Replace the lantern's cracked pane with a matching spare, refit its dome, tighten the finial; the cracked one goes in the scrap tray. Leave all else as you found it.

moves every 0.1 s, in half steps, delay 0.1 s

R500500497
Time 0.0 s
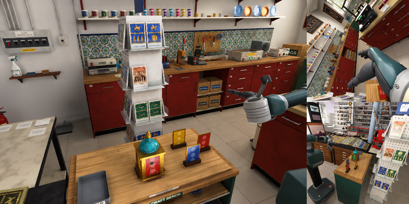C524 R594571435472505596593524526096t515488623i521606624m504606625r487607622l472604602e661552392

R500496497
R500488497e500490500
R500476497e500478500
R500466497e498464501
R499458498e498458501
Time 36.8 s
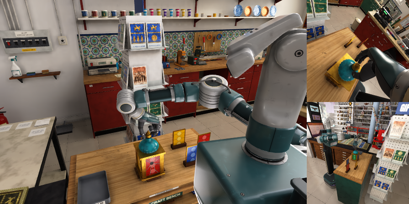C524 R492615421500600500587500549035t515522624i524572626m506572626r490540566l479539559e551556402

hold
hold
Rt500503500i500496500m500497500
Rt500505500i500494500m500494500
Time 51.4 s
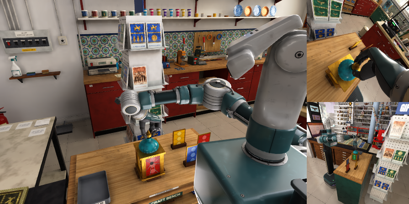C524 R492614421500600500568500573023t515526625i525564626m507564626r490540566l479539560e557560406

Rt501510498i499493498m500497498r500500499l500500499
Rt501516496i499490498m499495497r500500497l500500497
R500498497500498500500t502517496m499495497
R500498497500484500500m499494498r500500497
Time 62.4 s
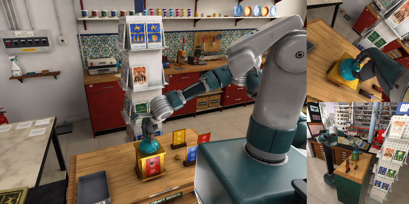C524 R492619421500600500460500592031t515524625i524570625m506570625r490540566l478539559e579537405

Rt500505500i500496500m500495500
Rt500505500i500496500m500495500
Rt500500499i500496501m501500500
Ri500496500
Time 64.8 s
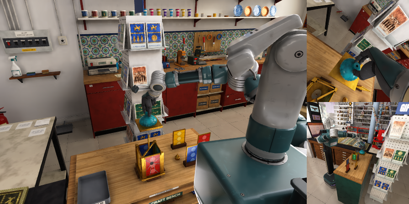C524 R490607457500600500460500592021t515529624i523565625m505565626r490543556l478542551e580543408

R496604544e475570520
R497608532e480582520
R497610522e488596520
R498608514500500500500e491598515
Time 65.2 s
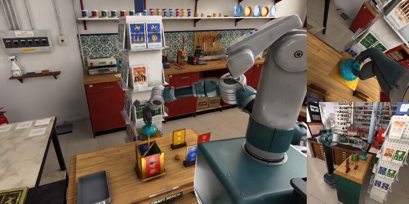C524 R489629466500600500460500592021t515529624i523565625m505565626r490543556l478542551e575557412

R499590506e489580509
R500566500e495562504
R500546497t500515496m501492497e497550502
R500534497e498538501
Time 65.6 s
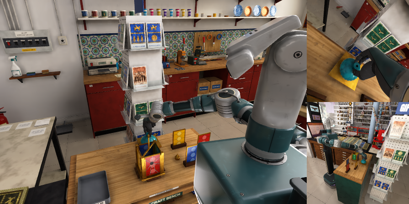C524 R489646468500600499460500592021t515529624i523565625m505565626r490543556l478542551e574573415

R500518497e494522499
hold
hold
hold
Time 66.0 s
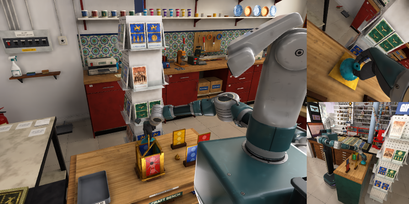C524 R489650468500600500460500592021t515529624i523565625m507565626r490543556l478542551e574578415

Rt500512497i499495499m500494498
Rt500504499i500498499m500498499
Rt500499500i500501500m500501500
Rt500499500i500501500m500501500
Rt500498500i500502500m500502500
R500496497t500498500i500503500m500502500
R500482497t500495500i500506500m500506500r500499501l500499501
R502464496i500504500m500504500r500499502l500500503
R512454493504500505500r500498506l500499504
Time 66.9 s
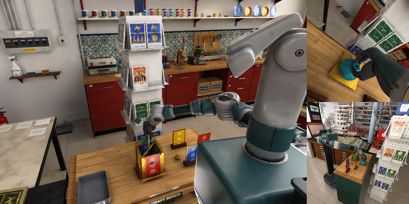C524 R489649468500600500460500592029t515525625i524569625m507569626r490543556l478542551e574577415

R523452487507500509500r500499504l501497504
R536448472515502516500r500498506l501498505
R540442454521502524500r500499505
R539448439527500527500e594474503
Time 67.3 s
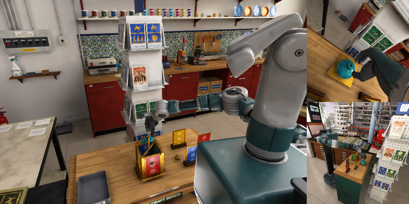C524 R493639466494600505461493592034t515522625i524571625m507571626r490541561l478539556e584571416

R534454430528500526500l500500502e578490500
R528460419527502525500r500500501e564504498
R524458407524502524500e559510497
R521462397512500519500e540504496
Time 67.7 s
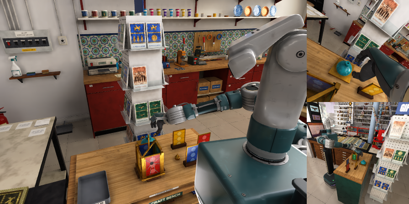C524 R500629453475594525466468588034t515522625i524571625m507571626r490540565l478539559e601568417

R520462393496500511500e526486495
R512468399480498503500e519476495
R508478407466496499500e512472493
R501488413460494498500
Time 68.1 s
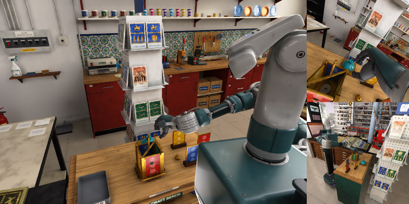C524 R505621433466591525469464588034t515522625i524571625m507571626r490540566l478539560e608566416

R496496417459492499500
R487510421463494501500
R477522429467494503500e484516505
R470534452475496504500e478524507
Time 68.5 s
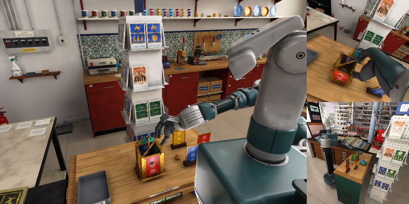C524 R504620415465594498466489593034t515522625i524571625m507571626r490540566l478539560e609565415

R470534478484498502500
R479524493
hold
hold
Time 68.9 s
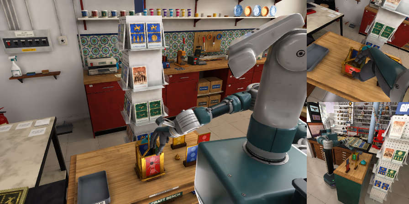C524 R499626408464592486464500593034t515522625i524571625m507571626r490540566l478539560e604569416

hold
R499500498
hold
R496502498
hold
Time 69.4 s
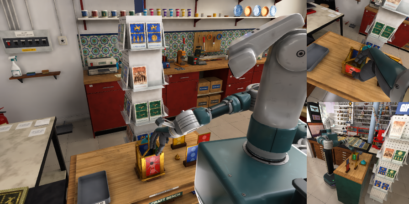C524 R499626408464592486464500593034t515522625i524571625m507571626r490540566l478539560e604569416

R496500498
hold
hold
R497518505t500504500i500498501m500496500
R496538511t500506500i500496501m500494500
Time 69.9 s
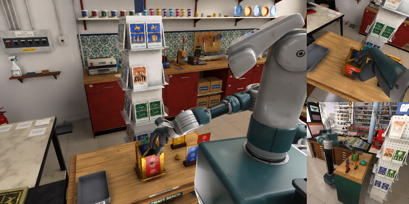C524 R499626408464592486464500593034t515522625i524571625m507571626r490540566l478539560e604569416

R495552509i500495500m500494500
R495548504t500505500i500493500m500495500
R497530500501500502500t501504499i500496499m500497499
R499510498t501509498i499494499m499495498r500500498l501500498e503502500
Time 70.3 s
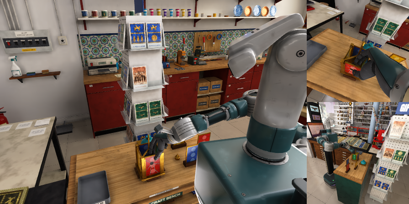C524 R498636411464592486464500593021t515528625i524565626m507564626r490540566l478539560e603576417

Rt500501499i500498499m500499499r500500501l501500500
Rt500499500i501500500r500500501
Rt500498501i501499500m500499501r500500501l500500501
Rt500501501i500497501m500497501
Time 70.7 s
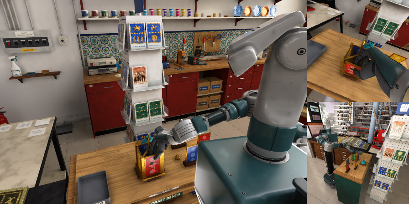C524 R498636411463592486464500593016t515531624i524562625m507562625r490540566l479539560e603576417

Rt500503500i500496500m500496500
Rt500504500i500495500m500495500
Rt500504500i500494500m500495500
Rm500495500
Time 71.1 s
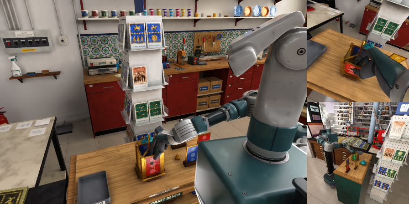C524 R498636411463592486464500593009t515534624i524558625m506558625r490540566l479539560e603576417

Rt500504500i499494500m500495500
Rt500504500m500495500
Rt500501500i500498499m500499499
Rt500506498i499496498m499497498r500500499l500500499
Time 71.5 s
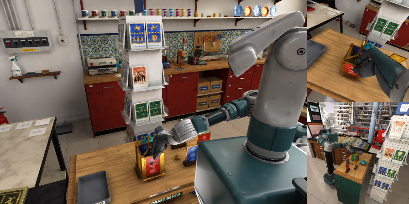C524 R498636411463592486464499593002t515536625i524554626m507554626r490540566l479539560e603576417

Rt501513495i498493497m499494496r500500497l500500497
Rt502517493i498491496m499492495l501500497
R498496497m500492496r500500497
R498480497i498490496m500492496r500500497l501501497
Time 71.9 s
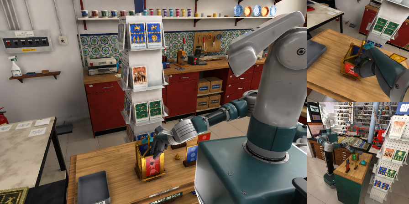C524 R498636411463592486464500593000t515538624i524553625m506553625r490540563l479539557e603576417

R498460497
R500436497r500500497
R500418497r500500497l500500498e508446494
R499408498e508436491
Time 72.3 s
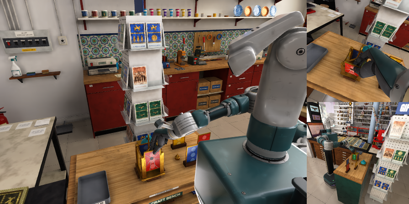C524 R498627411463592486464499593000t516538624i525553625m507553625r490540560l479540554e604572417

R498408497
R498412497i497491497r500501498l500501498
R496422495
R484440492501498502500
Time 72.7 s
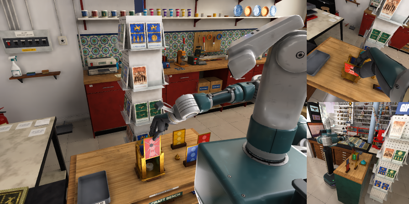C524 R498609410463592486464499593000t516538624i524552626m507553625r490540558l479540552e605560415

R463458486505496503500r499501499l500501499e469474496
R436478474509496505500e442482500
R413488467515494509500e416490500
R401502458519492511500r500502499e402504498
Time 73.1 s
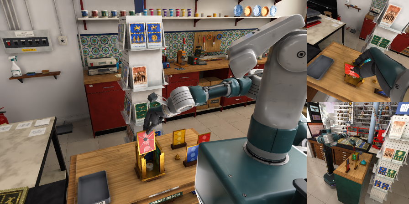C524 R489601407461591489462494592000t515538624i524553626m507553625r490541556l478542551e599554414

R400512459523492513500e401508494
R400520459523492513500
R400524459525492513500e401544491
R402530460525492513500e404582491
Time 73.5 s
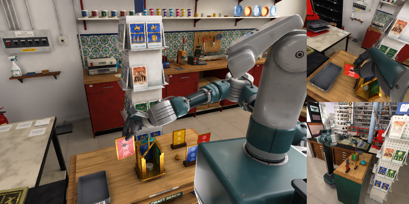C524 R468604400454589501458477588000t515538624i524553626m507553625r490543556l478542551e579555413

R405536460525492513500e412610488
R408544460524492511500e417622479
R412550462524492511500
R421560468521494511500e437626458
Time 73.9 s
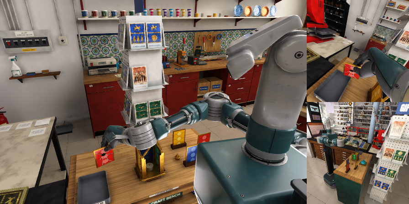C524 R448612392446583513455459579000t516538624i524553626m507553625r490543556l478542551e559575409

R435564472519494508500e453640453
R460564481512496506500e475622459
R481548489508498504500e493578472
R498528497e502542486
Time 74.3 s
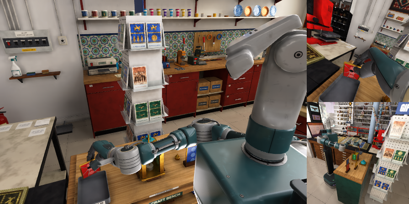C524 R436624388442579520455448573000t516538623i524553626m507553625r490543556l478542551e549599401

hold
R503500500501500502500
hold
hold
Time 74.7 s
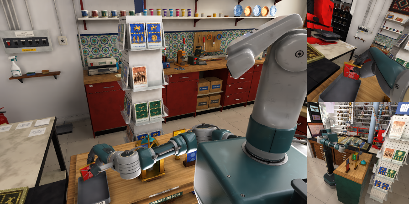C524 R435626388441578521455447572000t516538623i524553626m507553625r490543556l478542551e549604399

hold
hold
R503498498
R504496499
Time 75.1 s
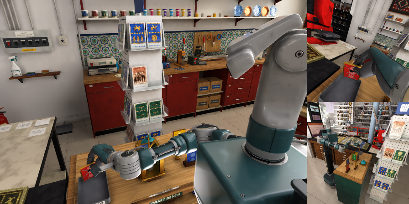C524 R435626388441578521455447572000t516538623i524553626m507553625r490543556l478542551e549604399

hold
hold
hold
R502512496508500507500e507530492
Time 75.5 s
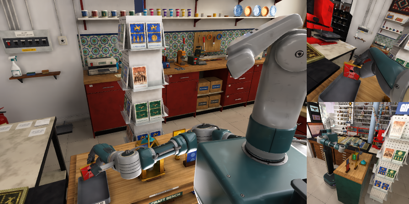C524 R436626388441578521455447572000t516538623i524553626m507553625r490543556l478542551e550604399

R502526496514502515500e511558481
R503540498519504521500e513576472
R503544498523506523500e516578465
R502554496524506524500e515580458
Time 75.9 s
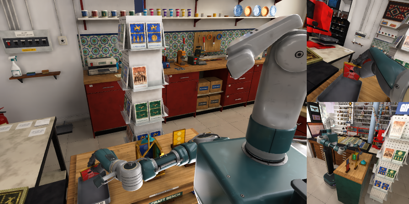C524 R436631388434569529463436567000t516538623i524553626m507553625r490543556l478542551e551613396

R501556494520504522500e515574455
R502552496514502515500e515564458
R503540498508500507500e514548466
R503522498504500505500e510528480
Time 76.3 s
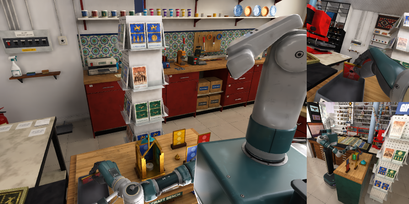C524 R435642388427556539473424559000t516538623i524553626m507553625r490543556l478542551e554628387

R502508499
hold
hold
Rt501511497i498493497m499494497
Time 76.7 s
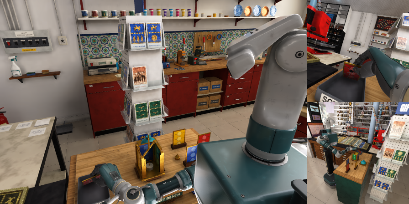C524 R435644388426555539474423559000t516538624i524553626m507553625r490543556l478542551e555632384

Rt500504499i499498499m499498499
Rt500499500i500501500m500501500
Rt500499500i500501500
Rt500498500i500502500m501502500
Rt500498500i500502500m500503500
Rt500495500i500507500m500507500r500499501l500499501
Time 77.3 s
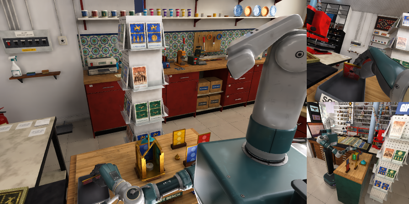C524 R435644388426555539474423559004t515536624i524555626m507555625r490543556l478542551e555632384

Rt500490500i500511500m499510500r500499502
Rt500489500i500509500r500498506l501498505
Rt500491500r500499504l501499504
Rl501498504
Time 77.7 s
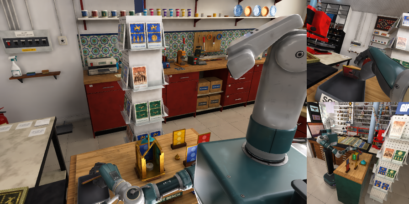C524 R435644388426555539474423559023t515526624i524564626m507564625r490542558l478540552e555632384

Rr500498503l501498503
R503500498499500498500r500498503
R508510494498500497500t500501500i500500499r500499503l500500502e510516490
R514522489493500495500t500502500r500500502e518534478
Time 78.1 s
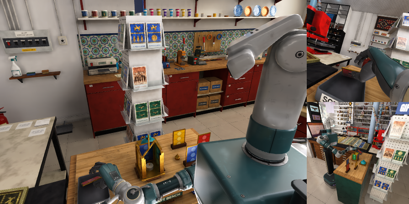C524 R435644388426555539474424559030t515521624i524566626m507566625r490539563l479538557e555632384

R515534483487500493500t500503500l500501501e521542468
R513542485481500489500t500504500r500501502l500501501e517540464
R509544488475500484500t500504500e512534463
R507542492472500481500t500504500l500500501
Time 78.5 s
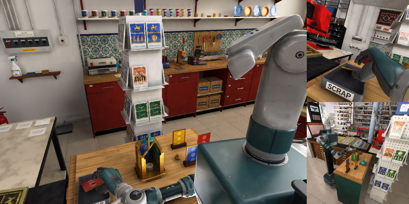C524 R438650385429562534470430565028t515523624i524566625m507566625r490540565l479539559e559639379

R504534492474500483500
R505524491477500487500
R509504485485500491500
R512484483
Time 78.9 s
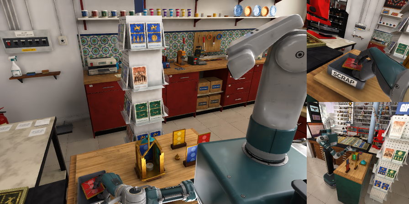C524 R439658383438575521463447576025t515526624i524566625m507566625r490540566l478539560e560642375

R509464485
R505448493
R503424508499502498500t500501500e487478523
R505406519496502498500e482456545
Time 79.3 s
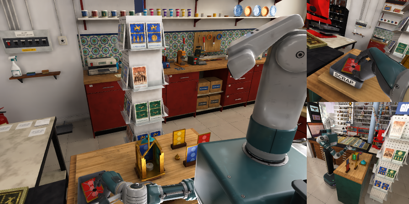C524 R441652381439577519461450578024t515527624i524566625m507566625r490540566l478539560e559642375

R515396529495502497500e485428575
R527394537496502495500e496404592
R542400544496502495500e511392598
R553408548498502494500e526386594
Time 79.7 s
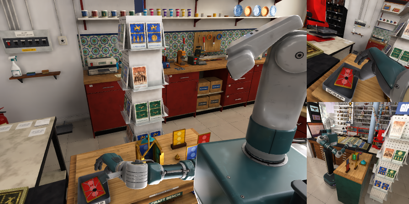C524 R444633387441579518462453580023t515528624i524566625m507566625r490540566l478539560e557628389

R565420553501504494500e542382589
R572428556502506493500e554396572
R578440558505508493500e564428552
R583450557508508491500e571458539
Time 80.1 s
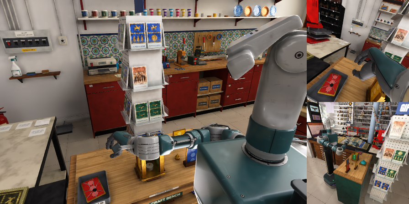C524 R456616398445581519462455581023t515528624i524566625m507566625r490540566l478539560e565606407

R588460558511508491500e575468530
R590466559511510491500e578474525
R592472560511510491500e584474520
R593480557513510490500e589478517
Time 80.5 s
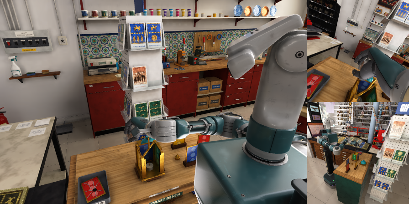C524 R474607411451582528464452580023t515528624i524566625m507566625r490540566l478539560e580598413

R594484556511508491500e594480510
R596488557508508491500e599484503
R597492559504508492500e603486495
R596498557501508492500e607486490
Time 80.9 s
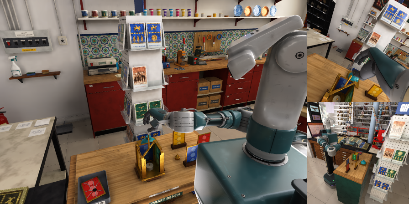C524 R494604423458583537466448578023t515528624i524566625m507566625r490540566l478539560e599594416

R596502557494506492500
R597506556489504493500
R597510556483502495500
R599514555479500496500e604486457
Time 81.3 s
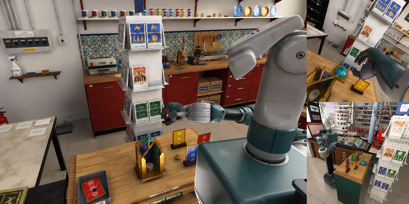C524 R515604436464586536467452581023t515528624i524566625m507566625r490540566l478539560e621592412

R599516555473500498500e600482452
R599520555472500499500e590484450
R598526553467498500500e580486450
R598532550467498500500
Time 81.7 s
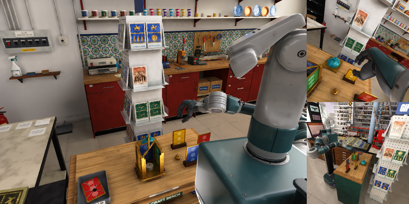C524 R535608447465592520466468588023t515528624i524566625m507566625r490540566l478539560e641589403

R597538546468498502500
R595546540470498503500
R589556532472498504500
R579562520478498502500
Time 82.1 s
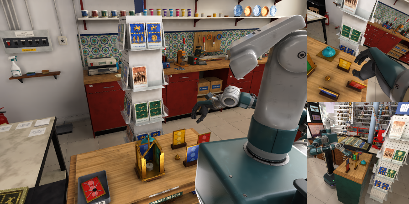C524 R556616456464593498465488593023t515528624i524566625m507566625r490540566l478539560e653588394

R555560505484500500500
R532548495492500499500
R511528491
R502510496499500498500
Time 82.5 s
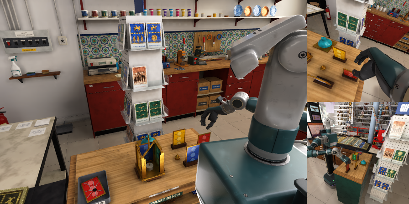C524 R568628458463592487464499593023t515528624i524566625m507566625r490540566l478539560e658591388

R498498497
hold
hold
hold
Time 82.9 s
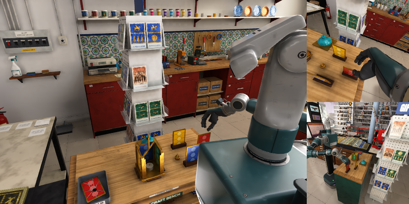C524 R569629458464592486464500593023t515528624i524566625m507566625r490540566l478539560e658591388

R496498498
R495498497
hold
hold
hold
